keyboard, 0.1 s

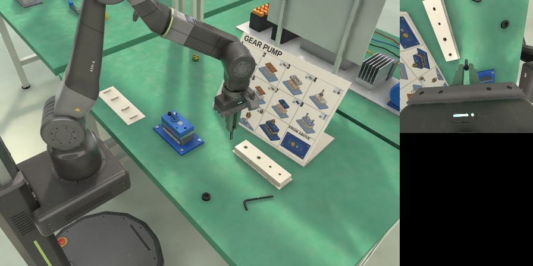R 104 724 777, 1 100 0, -85 0 -53, 12. Base. Camera 879, 1 70 72, 100 -1 0

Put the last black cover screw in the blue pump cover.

> a18 r4 w9 q10 x11
